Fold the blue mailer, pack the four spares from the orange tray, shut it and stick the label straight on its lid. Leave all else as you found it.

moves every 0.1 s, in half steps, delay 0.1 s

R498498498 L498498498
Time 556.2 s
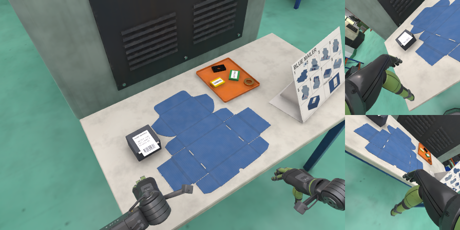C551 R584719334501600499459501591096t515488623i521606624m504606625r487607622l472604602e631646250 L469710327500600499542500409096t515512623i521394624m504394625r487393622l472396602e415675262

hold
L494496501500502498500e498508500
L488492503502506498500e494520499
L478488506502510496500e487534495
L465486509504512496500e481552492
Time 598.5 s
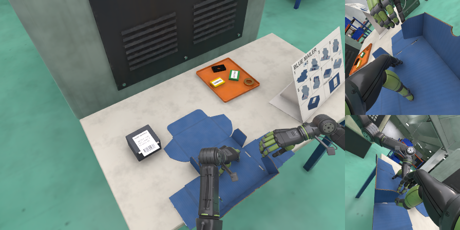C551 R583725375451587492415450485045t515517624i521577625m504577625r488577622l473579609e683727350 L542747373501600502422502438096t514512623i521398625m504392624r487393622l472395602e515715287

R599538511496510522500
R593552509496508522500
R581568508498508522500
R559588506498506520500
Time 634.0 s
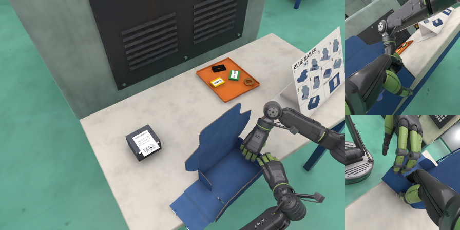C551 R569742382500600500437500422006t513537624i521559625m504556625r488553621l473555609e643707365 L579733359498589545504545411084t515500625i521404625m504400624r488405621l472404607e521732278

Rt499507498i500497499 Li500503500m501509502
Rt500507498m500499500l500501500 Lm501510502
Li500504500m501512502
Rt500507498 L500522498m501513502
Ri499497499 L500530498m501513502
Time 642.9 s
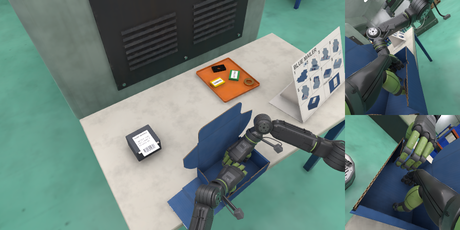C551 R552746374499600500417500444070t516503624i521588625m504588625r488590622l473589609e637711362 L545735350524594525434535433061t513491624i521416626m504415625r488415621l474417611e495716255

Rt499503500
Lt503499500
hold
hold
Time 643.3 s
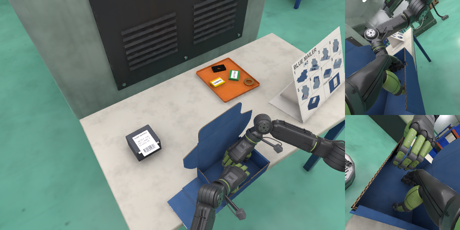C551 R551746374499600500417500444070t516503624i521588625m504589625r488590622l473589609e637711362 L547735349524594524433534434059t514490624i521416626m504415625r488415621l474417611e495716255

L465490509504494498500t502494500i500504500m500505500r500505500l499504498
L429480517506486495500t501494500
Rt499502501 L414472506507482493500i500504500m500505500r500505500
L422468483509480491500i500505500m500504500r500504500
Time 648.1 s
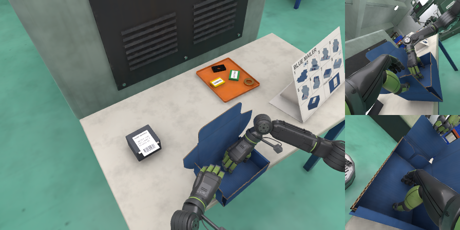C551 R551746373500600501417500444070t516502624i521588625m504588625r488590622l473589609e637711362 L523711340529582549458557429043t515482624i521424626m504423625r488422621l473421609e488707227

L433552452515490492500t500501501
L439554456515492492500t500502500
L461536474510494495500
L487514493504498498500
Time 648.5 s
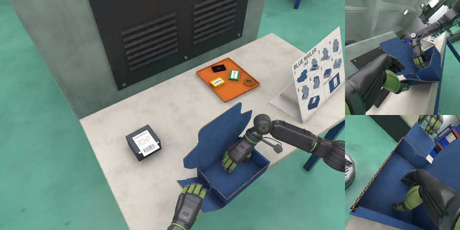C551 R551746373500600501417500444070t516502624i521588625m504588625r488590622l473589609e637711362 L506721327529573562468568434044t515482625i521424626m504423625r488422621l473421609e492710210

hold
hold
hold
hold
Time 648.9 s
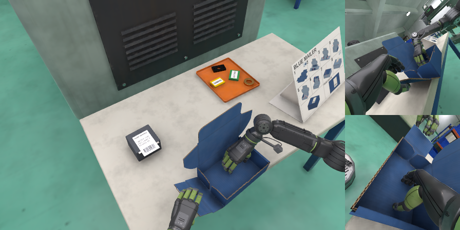C551 R551746373500600501417500444070t516503624i521588625m504588625r488590622l473589609e637711362 L505723326529572563469570435045t515483624i521424626m504423625r488423621l473421609e493712209

L469490473504500498500t500490500i500506500m500505500r500510500l500506500
L439484446508500495500
L428500443515500492500t500496500i500506500m500505500r500505500l500506500e530540475
L436526458519500492500t500497500i500505500m500505500r500503500l500505500e542580502
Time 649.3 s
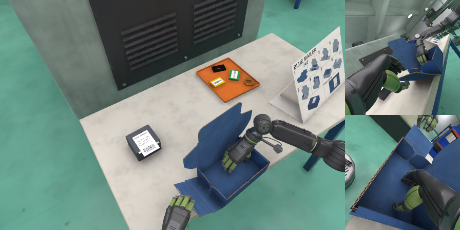C551 R551746373500600501417500444070t516502624i521588625m504588625r488590622l473589609e637711362 L496720319531568566471573438032t516475624i521429626m504428625r488431621l473426609e495712204

L458558482519500490500m500505500
L486574505517500490500t500492499i500504499m500501500
L523560526513502493500t500499500i500501500m500502500
L544532536t500491498i500506499m500503499
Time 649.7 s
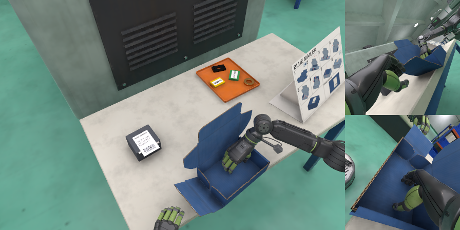C551 R551746373500600501417500444070t516502624i521588625m504588625r488590622l473589609e637711362 L490732316535556575477583449024t515471624i521434625m504432625r488433621l473430609e504728207

L535512527t500502500i500499500m500502500
hold
L502500502500498500500
hold
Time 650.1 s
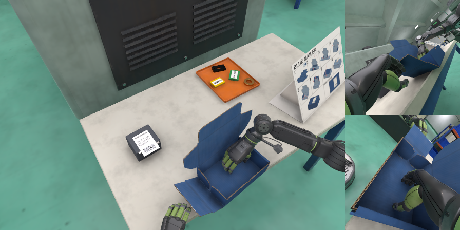C551 R551746373500600501417500444070t516502624i521588625m504588625r488590622l473589609e637711362 L496735321536554576477584451023t515472624i521434625m504434625r488433621l473430609e507734210

L500500502500500500500
hold
hold
L524478518500506500500t500508500i500493500m500493500r500493500l500493500e489490507
L546458536498512500500t500511500i500490500m500490500r500490500l500491500
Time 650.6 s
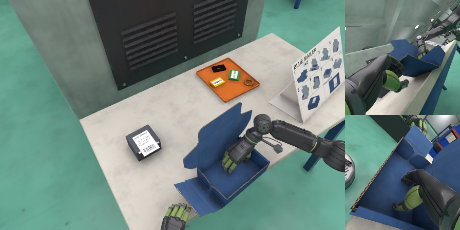C551 R551746373500600501417500444070t516502624i521588625m504588625r488590622l473589609e637711362 L496734321536554576477584451025t515473624i521433625m504433625r488433621l473430609e507734210

L551452549494518505500l500491500
L548458558489524507500
L550466561483528512500
L554472559481528514500
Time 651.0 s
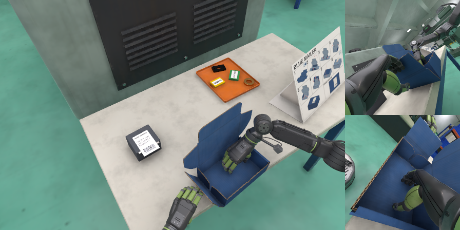C551 R551746373500600501417500444070t516502624i521588625m504588625r488590622l473589609e637711362 L507725331545560566466580451044t515483624i521424625m504424625r488423622l473421609e501729219

L556480557479526516500
L555486553480526518500t500500501i501499501
L549498546478522522500
L542508540478518524500e486462568
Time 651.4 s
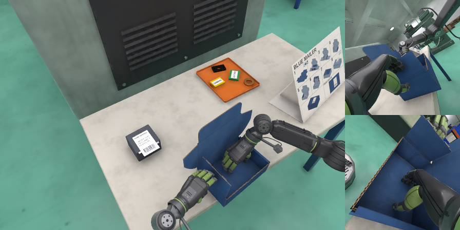C551 R551746373500600501417500444070t516502624i521588625m504588625r488590622l473589609e637711362 L519722342548575546446567448045t515484624i521425625m504424625r488423622l473420609e495723237

L533516531476514526500
L527522528477512528500i500495500
L520528522477508530500
L514530519477504530500i500496500
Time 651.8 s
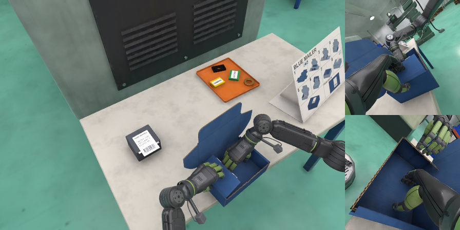C551 R551746373500600501417500444070t516502624i521588625m504588625r488590622l473589609e637711362 L524726348535589528429545445045t515483625i521424625m504424625r488423622l473420609e493715251

L509532515477502530500i500499500
L509534511477502530500i500501500m500499501
L507540505481500528500i500502500m501498501
L504540504484500522500
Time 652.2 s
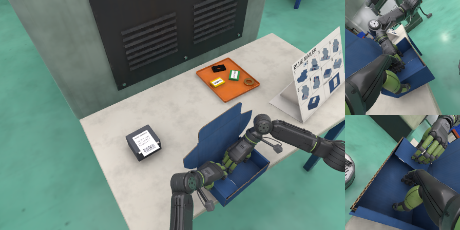C551 R551746373500600501417500444070t516502624i521588625m504588625r488590622l473589609e637711362 L525734349514598511421518441047t515485625i521422625m504423625r488423622l473420609e493709260

L502526502491500511500t500498499
L500510500496500504500m500501500
Lt500497499
hold
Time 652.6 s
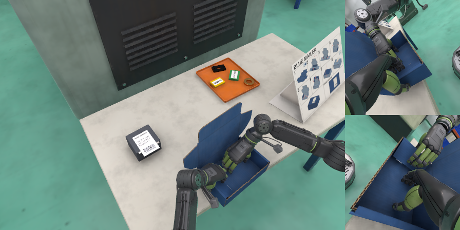C551 R551746373500600501417500444070t516503624i521588625m504588625r488590622l473589609e637711362 L525738349507600505420509440047t515484624i521423625m505422626r488423622l473420609e494708263

Lt500495500i500503500m500502500r500505500l500505500
L500502500496500504500t500493499i500504499m500503499l500506500
L498502500493500509500i500505499r500505500
L498502500491500511500t500494499m500503499l500503500
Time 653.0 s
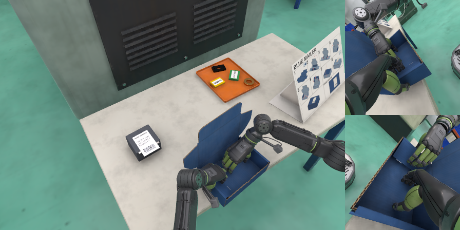C551 R551746373500600501417500444070t516503624i521588625m504588625r488590622l473589609e637711362 L525738349504600504420506440043t515481624i521424625m504423625r488427622l473425609e494708263

L498502500491500513500t501494500i500505500m500503500r500501500
L498502498491500513500t500494500r500501500
L498502498491498513500i499505500m500503500r500502500l500501500
L500502498491500513500t500494499i499507499m500504499r500501500l500502500
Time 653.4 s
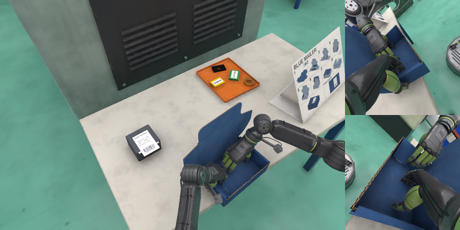C551 R551746374500600501417500444070t516503624i521588625m504588625r488590622l473589609e637711362 L524739348497600498420496440037t515478624i521426625m505425625r488428622l473427609e494706266

L498502500491500511500t500494499i500507499m500505499r500501500l500503500
L496500498498500502500t501494499i500507499r500501500l500503500
L496496496505500493500t501493499i500507499m500504500
L496494496509500487500t501492499i500507499r500502500l500502500
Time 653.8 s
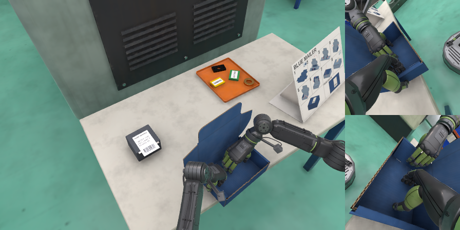C551 R551746374500600501417500444070t516503624i521588625m504588625r488590622l473589609e637711362 L523739348491599494421489440029t515473623i521430625m505429624r488429622l472430609e495704268

L496494496511500487500t500492499i500507499m500504500l500502500
L496494496511500487500t500490498i500508498m500505499r500502500l500503500
L496492496509500487500t500490497i499509498m500505499r500502499l500503500
L496492496509500487500t501488497i499509498m500505499l500503500
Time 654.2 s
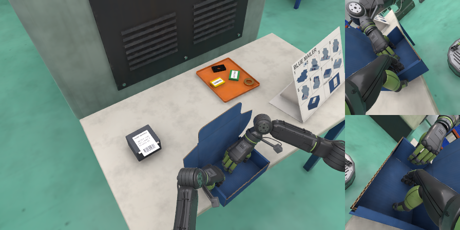C551 R551746374500600501417500444070t516503624i521588625m504588625r488590622l473589609e637711362 L523739347501600501420501440021t515469623i521434625m505433625r488431622l472433609e494707263

L496492496509500487500t501488496i500509498m500504499r500502500
L498494498507500491500t501487496i500509498m500504499l500502500
Lt501486496i500510498m500505499l500502500
Lt501486496i499511497m500506499r500502500
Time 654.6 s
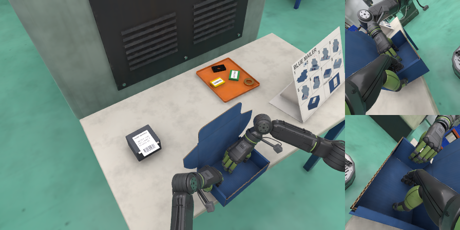C551 R551746374500600501417500444070t516503624i521588625m504588625r488590622l473589609e637711362 L522738347508599506421510440017t515467623i521435625m504434625r488433621l472435609e493709260

Lt501484495i499512496m500507498l500502500
Lt502482494i500514496m500507498r500502499l500502500
Lt502481493m500508497r500502499
Lt502480492i500515495
Lt502478492i499515495m500508497l500501500
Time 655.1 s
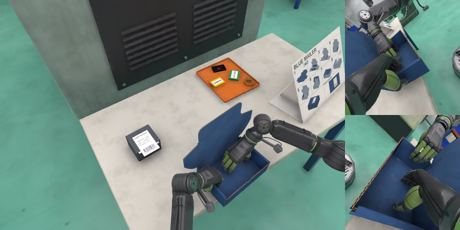C551 R551746374500600501417500444070t516503624i521588625m504588625r488590622l473589609e637711362 L522738347508599507421511440016t515467623i521436625m504436625r488435621l472438609e493709260

L500498500t502477491i499515495
L500496500502500496500t502476490i499516494m500508497r500501500
L500496500505500493500t503474489i499517494m500509497l500501500
L498496500505500493500e497500488
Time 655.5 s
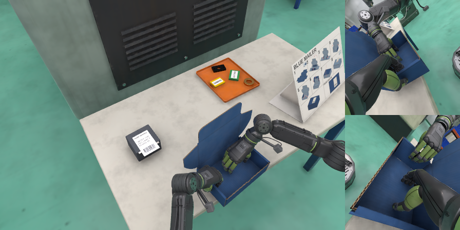C551 R551746374500600501417500444070t516503624i521588625m504588625r488590622l473589609e637711362 L522738347509599507421512440015t515466623i521437625m504436625r488436621l472439609e493709259

L500494500505500493500t503473488i499518493m500510496r500502500l501502500
L500494500t503472488i499519493
Lt503471487r500503499l501503499
Lt503470487i499520493m501510496r500503499
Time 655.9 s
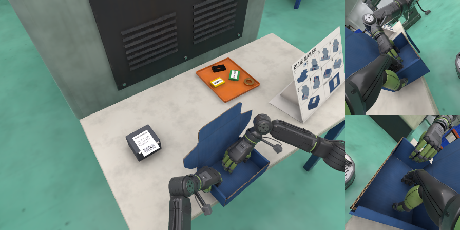C551 R551746374500600501417500444070t516502624i521588625m504588625r488590622l473589609e637711362 L522737347513599511421517441014t515466623i521437625m504437625r488436621l472439609e493710258

Lt503469486r500503499
hold
L500496500502500498500
L500494500502500496500
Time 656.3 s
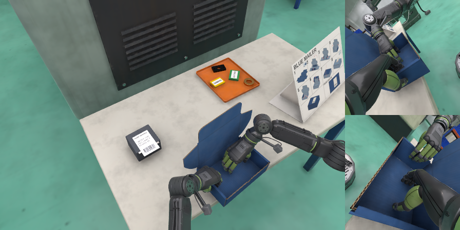C551 R551746374500600501417500444070t516502624i521588625m504588625r488590622l473589609e637711362 L522737347514599511421517441014t515466623i522438626m504437625r488437621l473440609e493710258

L500494500504500496500
hold
Li498519492l499502500
hold
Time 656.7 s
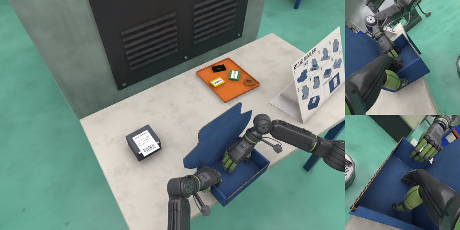C551 R551746374500600501417500444070t516502624i521588625m504588625r488590622l473589609e637711362 L522737347516598512421520442014t515466623i521438626m504437625r488437621l472440609e493710257

hold
L504496502495498509500t502477491i500514495m500507497
L507500505488498517500t501493498i500504499m500502499r500501500l500501500
L511502507484500522500t500501500i500499500m500499500r500499500l500498500
L511506507484500520500t500503500i500496500m500496500r500496500l500497500
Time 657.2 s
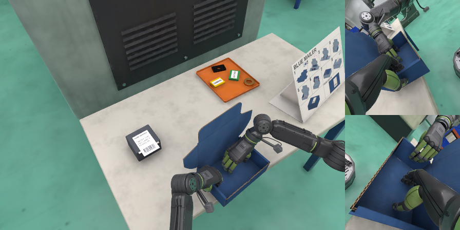C551 R551746374500600501417500444070t516502624i521588625m504588625r488590622l473589609e637711362 L522737347510599508421512441015t515467624i521438626m504438625r488438621l472440609e493708259

L509514505487500515500t500504499i500494500m500494500r500493500l500492500
L506520503491500511500t500509500i500489500m500488500r500491501l500488500
L504520504493500509500t500509500i500490500m500489500
L504518504493500509500i500492499m500491500l501493500
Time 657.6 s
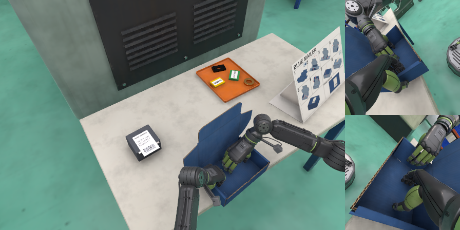C551 R551746374500600501417500444070t516502624i521588625m504588625r488590622l473589609e637711362 L523739348498600499420498440029t515474624i521431626m504431625r488431621l472432609e494706264

L504518502495500509500t500502500i500497499m500499500
L504516502495500507500t500499500i500500499m500504500
L502510502t500498500i500503500
L500504500498500502500i500504500
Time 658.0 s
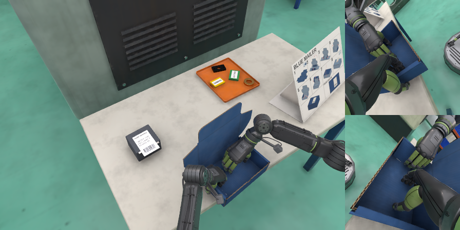C551 R551746374500600501417500444070t516503624i521588625m504588625r488590622l473589609e637711362 L524743348492600494420490441041t515480624i521424625m504425625r488427622l473426609e495706267

Li500503501m500502500
L500500500m500502500
Li500502500
Li500502500m500502500
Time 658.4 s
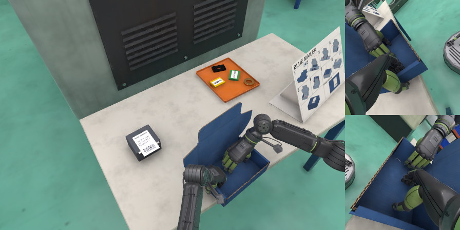C551 R551746374500600501417500444070t516503624i521588625m504588625r488590622l473589609e637711362 L524744348491599494420490441037t515479624i521427626m504427625r488427622l473426609e495706267

hold
L500500498
hold
hold
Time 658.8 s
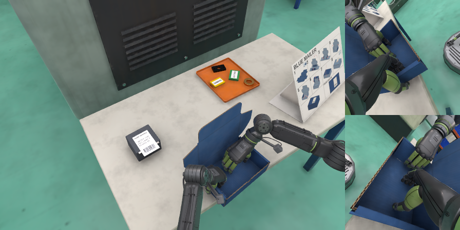C551 R551746374500600501417500444070t516503624i521588625m504588625r488590622l473589609e637711362 L524744348491599494420490441036t515479624i521428626m504428625r488427622l473426609e495706267

hold
Lt500496500r500505500l500504500
L500500498m500501500
Lt500496500m500501500r500505500l500504500
L498498498t500496500m500500499r500501500l500505500
L496496498502500496500m500499500
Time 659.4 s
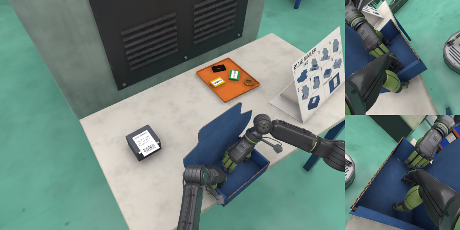C551 R551746374500600501417500444070t516503624i521588625m504588625r488590622l473589609e637711362 L524744348491599494420490441032t515475624i521428626m504428625r488431622l473429609e495706267

L496494498505498491500t500496500l500505500
L496494496507498491500t500495499i500504499m500501500r500502499l500499500
L498494498507500491500t501482495i500511498m500505499r500504499
L498494498507500491500t503471488i499518495m500509497r500505498
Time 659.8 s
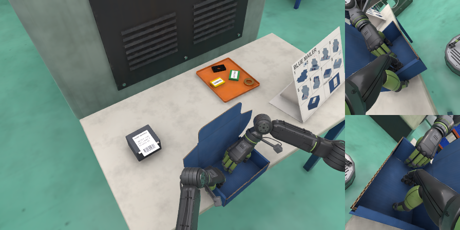C551 R551746374500600501417500444071t516503624i521588625m504588625r488590622l473589609e637711362 L523743347496600497420495440029t515472624i521428625m504428625r488430622l473434609e494707264

L498494498507500489500t503469486i499518495m500509497r500505499
L498492498507500489500t504469486i499519494m500509497r501505499l499502500
L500488500509500491500t504471487r501505499
L500486502507500493500i500518494m501508498r501505499l500503500
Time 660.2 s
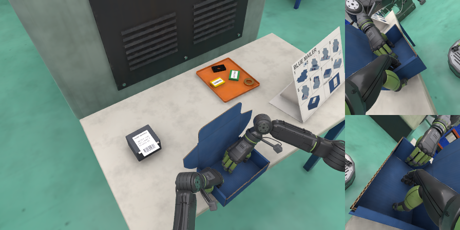C551 R551746374500600500417500444071t516502624i521588625m504588625r488590622l473589609e637711362 L522743347503600502420504440017t515466622i520434625m504433624r487433621l473432609e494709261

L502486502505500493500t503472488r500505499l500503500
L504486502505500493500t503473488i500515495m500506499l500503500
L506486503507500493500t503473487i499513496m500505499l500503500
L506484503507500491500t503474487i499513496m500505499l500503500
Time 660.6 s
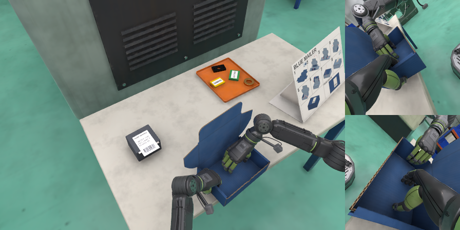C551 R551746374499600500417499444071t516502624i521587625m504588625r488590622l473589609e637711362 L521742346508600506421510440005t516460622i521441623m505440622r488439620l472436609e493710258

L506484503505502493500t503473487r500501500l500503500
L506486503504502496500i500514495m500505499
Lt503472486i500515494m500506498r500502500l500503500
Lt503471485l500503499
